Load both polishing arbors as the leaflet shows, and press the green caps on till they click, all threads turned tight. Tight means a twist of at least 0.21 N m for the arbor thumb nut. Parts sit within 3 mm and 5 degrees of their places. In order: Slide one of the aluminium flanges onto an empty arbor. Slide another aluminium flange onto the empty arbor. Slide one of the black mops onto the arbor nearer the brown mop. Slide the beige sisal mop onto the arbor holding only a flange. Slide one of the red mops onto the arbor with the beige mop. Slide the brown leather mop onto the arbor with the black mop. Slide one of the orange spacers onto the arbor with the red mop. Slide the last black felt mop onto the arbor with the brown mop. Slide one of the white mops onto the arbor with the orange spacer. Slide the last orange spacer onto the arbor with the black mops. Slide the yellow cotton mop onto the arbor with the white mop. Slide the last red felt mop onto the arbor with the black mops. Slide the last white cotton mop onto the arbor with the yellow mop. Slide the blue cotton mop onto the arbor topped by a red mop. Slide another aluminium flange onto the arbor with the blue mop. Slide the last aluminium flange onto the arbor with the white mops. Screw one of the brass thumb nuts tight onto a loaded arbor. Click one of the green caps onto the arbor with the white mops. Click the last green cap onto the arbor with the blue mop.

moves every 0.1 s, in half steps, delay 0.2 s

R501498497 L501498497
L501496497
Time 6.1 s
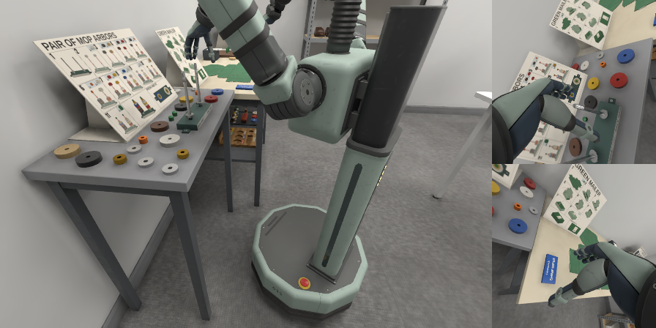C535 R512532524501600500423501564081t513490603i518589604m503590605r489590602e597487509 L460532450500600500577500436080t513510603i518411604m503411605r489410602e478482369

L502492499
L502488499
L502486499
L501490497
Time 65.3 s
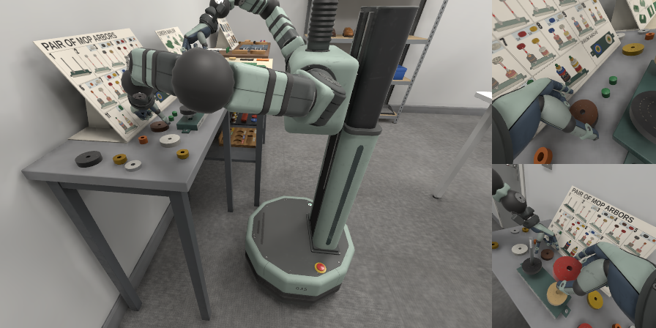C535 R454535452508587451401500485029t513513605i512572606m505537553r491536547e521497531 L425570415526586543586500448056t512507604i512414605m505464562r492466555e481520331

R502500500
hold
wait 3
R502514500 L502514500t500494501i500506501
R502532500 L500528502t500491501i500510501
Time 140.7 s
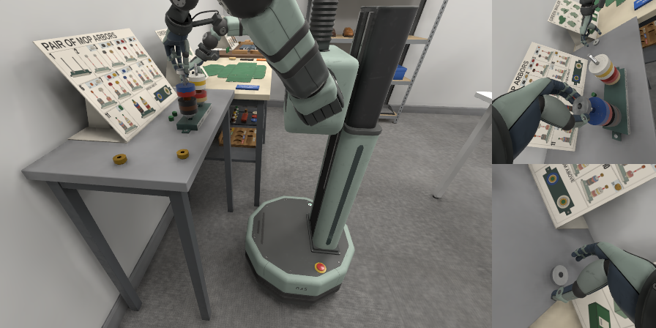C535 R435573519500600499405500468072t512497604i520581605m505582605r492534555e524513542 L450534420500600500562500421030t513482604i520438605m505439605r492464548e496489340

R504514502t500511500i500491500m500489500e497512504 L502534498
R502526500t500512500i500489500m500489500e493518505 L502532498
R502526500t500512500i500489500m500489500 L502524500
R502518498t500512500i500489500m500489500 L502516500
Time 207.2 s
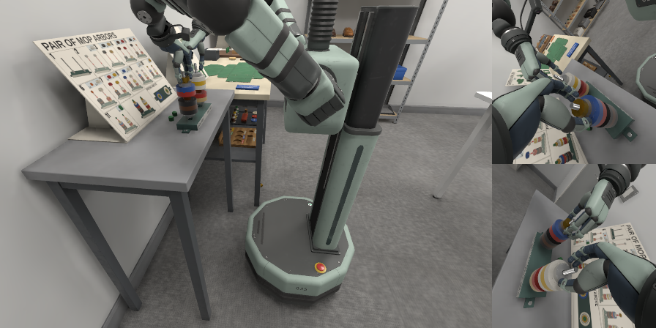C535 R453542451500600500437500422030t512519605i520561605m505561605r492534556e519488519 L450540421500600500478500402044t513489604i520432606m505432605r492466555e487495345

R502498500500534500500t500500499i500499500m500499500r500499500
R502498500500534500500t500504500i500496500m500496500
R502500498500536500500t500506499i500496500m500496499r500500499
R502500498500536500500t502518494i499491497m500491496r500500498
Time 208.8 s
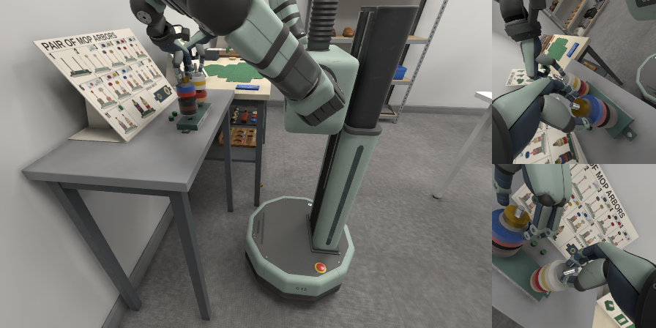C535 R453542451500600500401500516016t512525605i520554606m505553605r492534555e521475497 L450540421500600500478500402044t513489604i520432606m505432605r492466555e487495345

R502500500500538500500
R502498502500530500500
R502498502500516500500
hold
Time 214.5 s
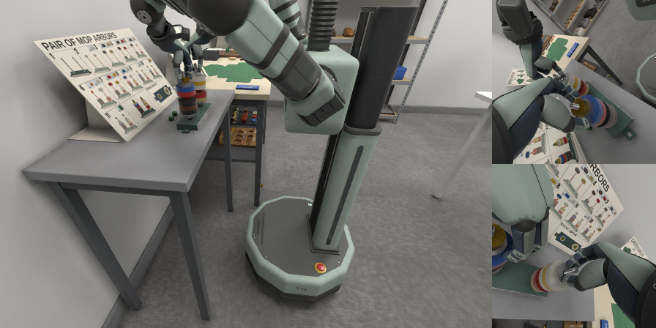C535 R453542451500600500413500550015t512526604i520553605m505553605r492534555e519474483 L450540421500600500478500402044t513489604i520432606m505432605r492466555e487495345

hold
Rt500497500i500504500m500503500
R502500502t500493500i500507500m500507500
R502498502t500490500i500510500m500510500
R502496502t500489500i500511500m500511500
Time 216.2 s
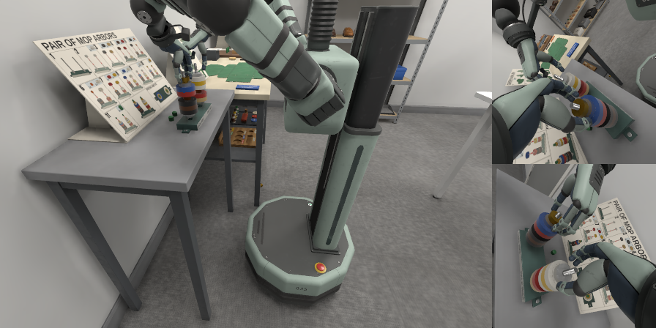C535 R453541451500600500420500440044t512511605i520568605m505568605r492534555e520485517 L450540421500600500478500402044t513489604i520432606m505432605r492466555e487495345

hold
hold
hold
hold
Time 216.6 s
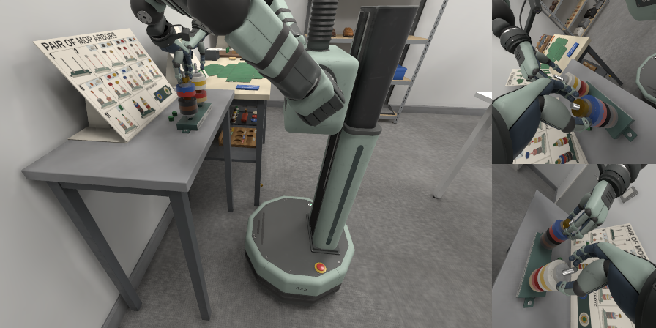C535 R453541451499600500438500422044t512511605i520568605m505568605r492534555e519488519 L450540421500600500478500402044t513489604i520432606m505432605r492466555e487495345

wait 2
R502500500t500504500i500496500m500496500
R502502500t500508500i500493500m500493500
Rt500511500i500490500m500490500
R502500502500504500500t500512500i500489500m500489500
R502498502500516500500t500503499i500498499m500498499
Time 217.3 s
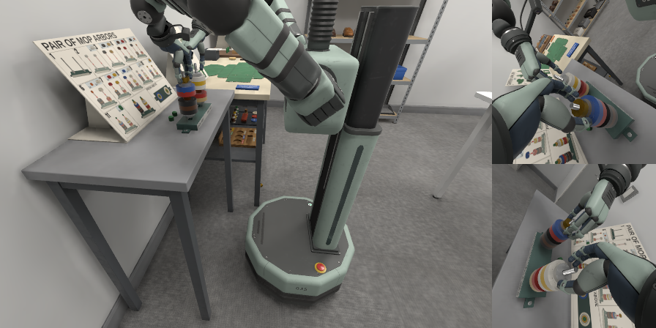C535 R453542451499600500438500422035t512516605i520563605m505563605r492534555e519488519 L450540421500600500478500402044t513489604i520432606m505432605r492466555e487495345

R502498500500528500500t501512497i499493499m500494498r500500498
R502498498500532500500t500501500i500498500m500498500r499500500
R502500498500534500500t500502501i500497501m500496501r500500501
R502500500500536500500t500501500i500499500m500499500r500500501
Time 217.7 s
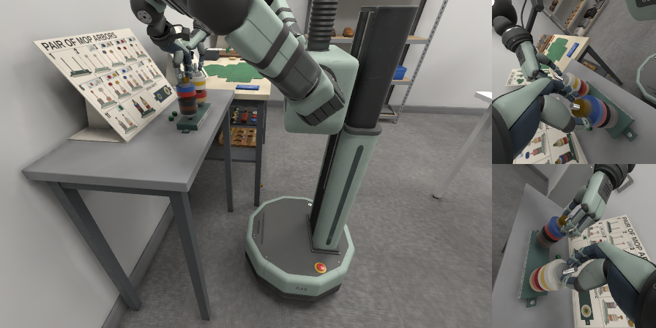C535 R453542451500600500427500431016t513526603i520555605m505555604r492534555e520487519 L450540421500600500478500402044t513489604i520432606m505432605r492466555e487495345

R502498500500536500500t502515495i499492497m500493497r500500498
R502498500500536500500t500502499i500498499m500499499r500500499
R502500500500534500500t500497501i500501501m500500501r500500501e497488476
R502498498500534500500t499494502m500503502r500500501
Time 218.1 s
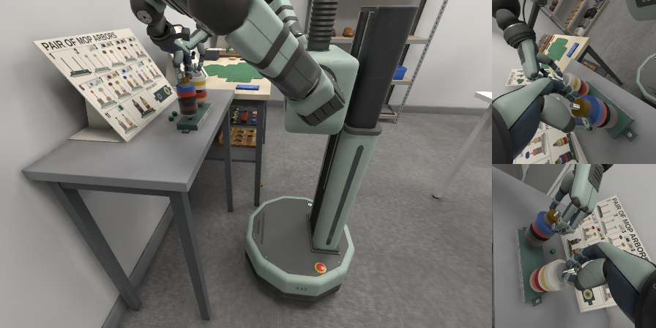C535 R453542451500600500412500453007t513530603i519550604m505551603r491534554e521483515 L450540421500600500478500402044t513489604i520432606m505432605r492466555e487495345

R502500498500536500500r500500501
R502498500500536502500t500498501
R502498500500536500500t500501500
R502500500500538500500t500501500
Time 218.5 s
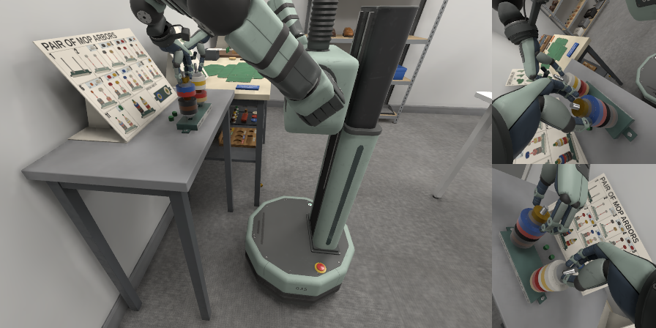C535 R453542451500600500403500477015t512525605i520553606m505553605r491534555e521480509 L450540421500600500478500402044t513489604i520432606m505432605r492466555e487495345

R502500500500544500500
R502498500500546500500
R502498500500546500500
R502500502500546500500
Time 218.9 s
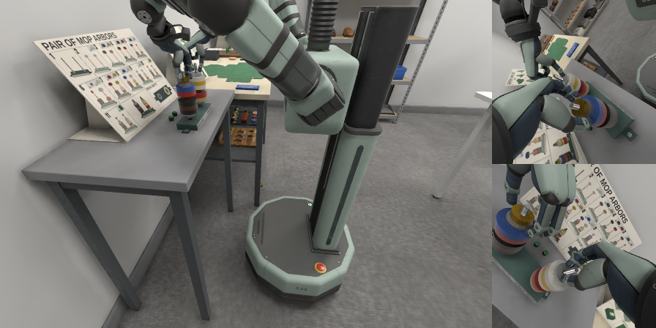C535 R453542451500600500400500508014t512526605i520553606m505553605r491534555e521476500 L450540421500600500478500402044t513489604i520432606m505432605r492466555e487495345

R502500502500546500500e486496447
R502500502500540500500
R502500502500530500500
R502498502500516500500
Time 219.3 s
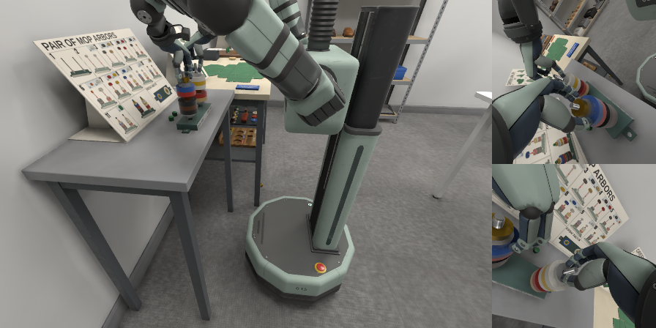C535 R453541451500600500408500540014t512526605i520553606m505553605r491534555e520474488 L450540421500600500478500402044t513489604i520432606m505432605r492466555e487495345

R504498502500506500500
hold
hold
R500500500t500499500i500501500m500501500
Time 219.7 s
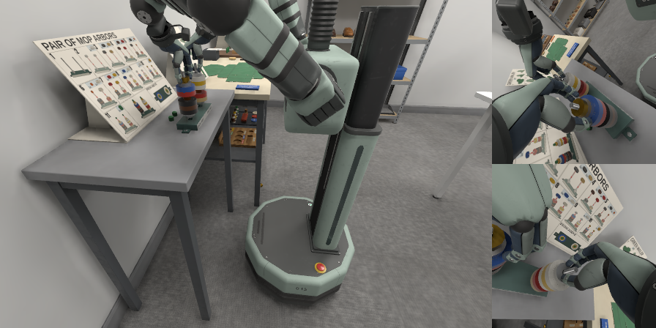C535 R453541451500600500413500550014t512526605i520553606m505553605r491534555e519474483 L450540421500600500478500402044t513489604i520432606m505432605r492466555e487495345

Rt500496500i500504500m500505500
R502498502t500492500i500508500m500508500
R504496502t500489500i500510500m500510500
Rt500488500i500511500m500511500
R502498500500494500500
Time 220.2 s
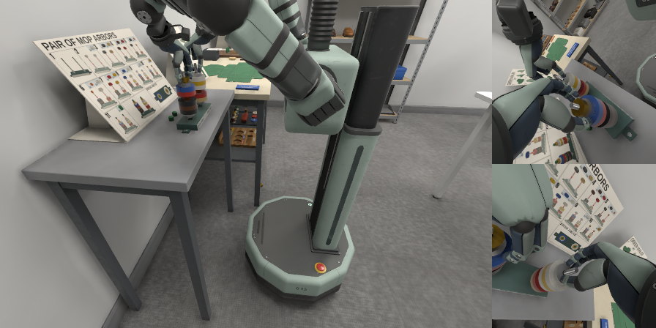C535 R453541451500600500413500550021t512523605i520556606m505557605r491534555e519474483 L450540421500600500478500402044t513489604i520432606m505432605r492466555e487495345

R502498500500460500500
R502498502500424500500
R502498504500408500500
R502500504500404502500
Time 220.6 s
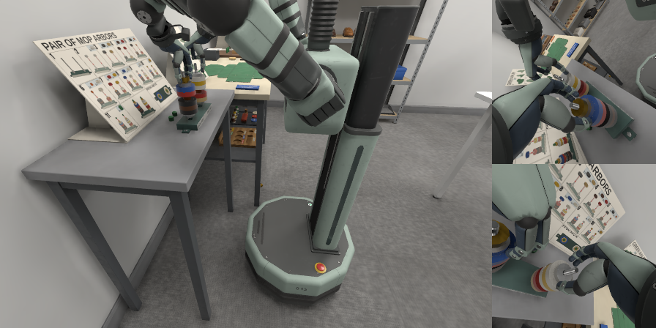C535 R453541451500600501408500539043t512512605i520567606m505567605r491534555e520474487 L450540421500600500478500402044t513489604i520432606m505432605r492466555e487495345

R502500500500406502500
R502498500500406500500e488550586
R502498500500404500500
R502498502500410500500
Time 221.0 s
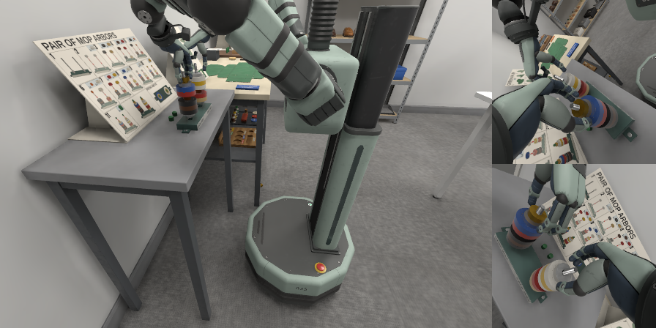C535 R453541451500600500404500472044t512511605i520567606m505568605r491534555e522480509 L450540421500600500478500402044t513489604i520432606m505432605r492466555e487495345

R502498502500444502500
R502498500500478502500
hold
hold
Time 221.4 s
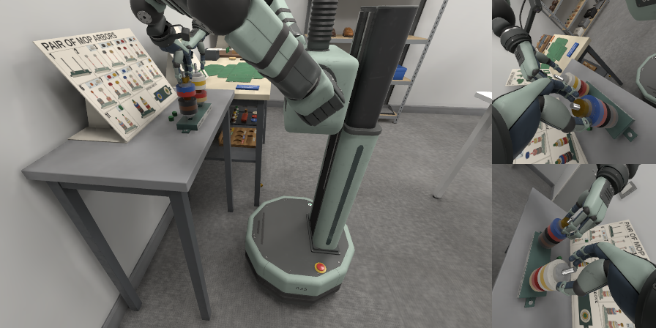C535 R453541451500600500436500423044t512511605i520567606m505568605r491534555e519488519 L450540421500600500478500402044t513489604i520432606m505432605r492466555e487495345

hold
hold
hold
hold
R502500500t500505500i500496500m500497500
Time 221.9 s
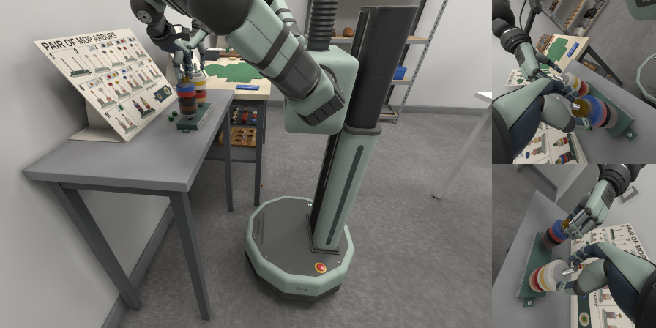C535 R453541451499600500438500422044t512511605i520567606m505568605r491534555e519488519 L450540421500600500478500402044t513489604i520432606m505432605r492466555e487495345

R502502500t500509500i500493500m500493500
Rt500511500i500490500m500490500
R502500500500504500500t500512500i500489500m500489500
R502500500500516500500t500505500i500494500m500495500
R504498500500528500500t500505500i500495500m500495500
R504498500500534500500t501504499i500496499
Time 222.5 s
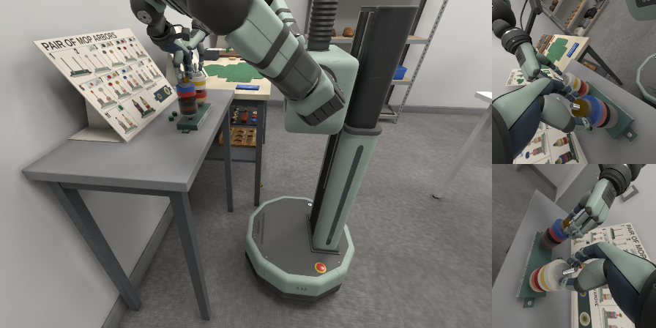C535 R453542451500600500437500423024t512521605i520558606m505558605r491534555e519488519 L450540421500600500478500402044t513489604i520432606m505432605r492466555e487495345

R502498500500534500500t501511497i500493498m500494498r500500498
R502500500500534500500t500501500i500499500m500498500r501500500
R502500500500536500500r500500501
R502500500500536500500t500496501r500500501
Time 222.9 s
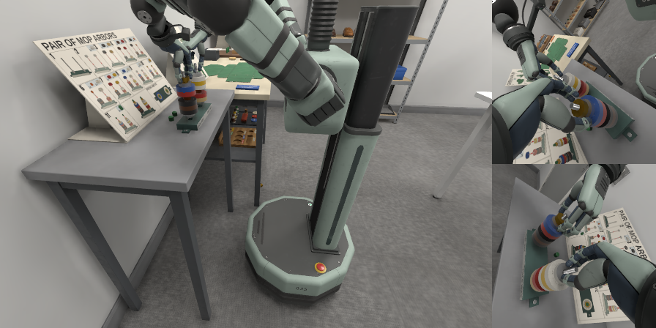C535 R453542451500600500421500439012t513528604i520551605m505553605r491534555e520485517 L450540421500600500478500402044t513489604i520432606m505432605r492466555e487495345

R502498498500534500500
R502498500500534500500t500499500e495488474
R502500500500534500500
R502500500500536500500
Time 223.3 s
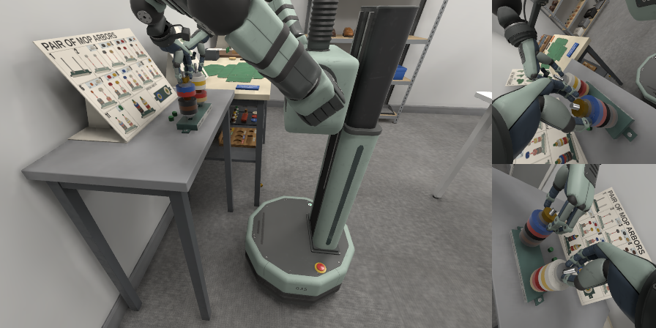C535 R453542451500600500408500461014t513526605i520552606m505552605r492534556e521482512 L450540421500600500478500402044t513489604i520432606m505432605r492466555e487495345

R502498500500536500500
R502498500500540500500
R502500500500544500500
R502500500500546500500
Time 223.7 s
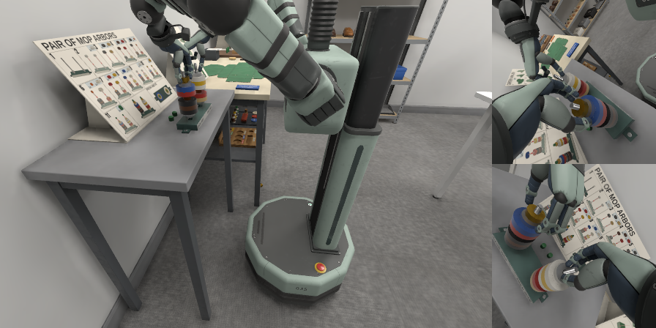C535 R453542451500600500401500487014t513526605i520552606m505552605r492534556e521478506 L450540421500600500478500402044t513489604i520432606m505432605r492466555e487495345

R502498502500546500500
R502498502500546500500
R502500502500546502500
R502500500500540500500
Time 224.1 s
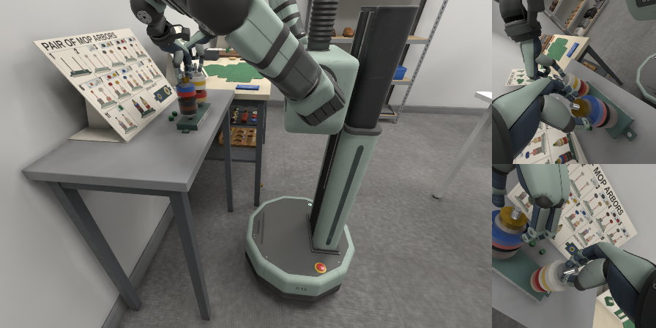C535 R453542451500600500402500520014t513526605i520552606m505552605r492534556e521475494 L450540421500600500478500402044t513489604i520432606m505432605r492466555e487495345

R502498500500530500500
R502498502500516500500
hold
hold
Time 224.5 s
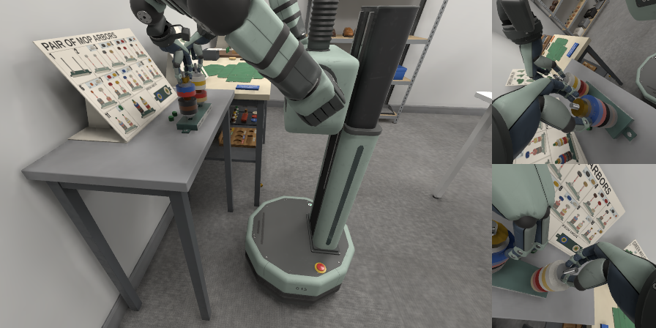C535 R453542451500600500412500548014t513526605i520552606m505552605r492534556e520474484 L450540421500600500478500402044t513489604i520432606m505432605r492466555e487495345

hold
R504488503t500499500i500501500m500501500 L502488502
R507478509t500496500i500505500m500505500 L502474500500498500500
R515468526500492500500t500492500i500508500m500508500 L502458498502490498500
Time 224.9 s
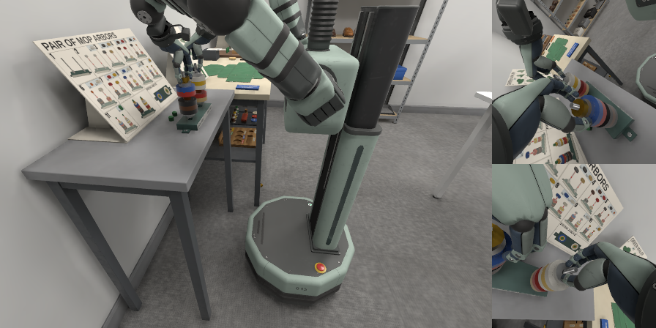C535 R453541451500600500413500550014t513526605i520552606m505552605r492534556e520474483 L450540421500600500478500402044t513489604i520432606m505432605r492466555e487495345

R524466545500482500500t500489500i500511500m500511500 L503448494502482496500
R532468561500474502500t500488500i500512500m500511500e539502586 L503444488503474494500
R534472566500468502500t500488500i500512500m500511500 L502446480503468492500
R532478565500466500500t500488500i500511500m500511500 L503452471503464490500
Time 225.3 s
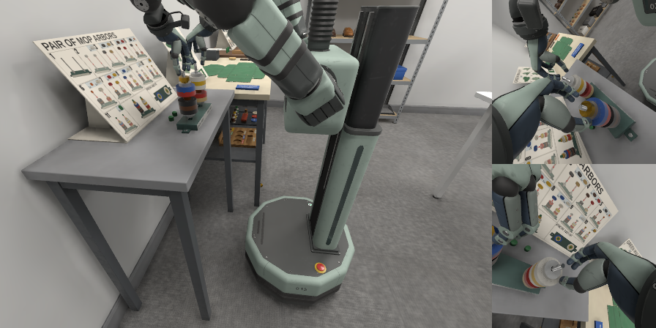C535 R455536456500600500410500544028t513519605i520559606m505560605r492534556e525472490 L450532420502600501485501401044t513489604i520432606m505432605r492466555e489492345

R530484561502466500500m500508500 L504458463505462489500
R531486559502466500500e535536590 L503470457505462489500
R531488559500466500500e525550592 L504478453505464489500
R530488563500466500500e529554587 L504486453503464490500
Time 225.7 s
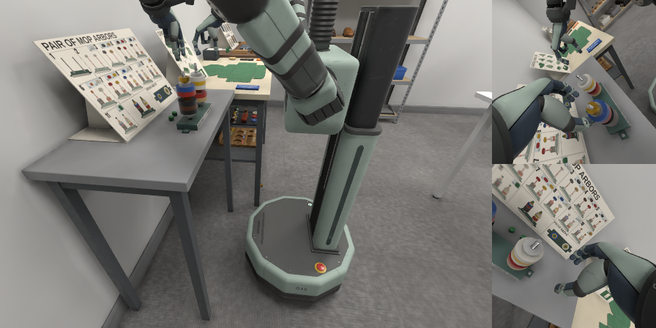C535 R462531470499600500402499521054t512506605i520573606m505573605r492534556e535476510 L451522415508599505511505401044t513489604i520432606m505432605r492466555e494491340

R532490565502466500500e535554574 L504490451503464490500
R534488568502466500500e536558568 L504496451503464490500
R537488572500466500500e530566565 L506500449505462489500
R535490570500476500500e520562552 L506502449505462489500
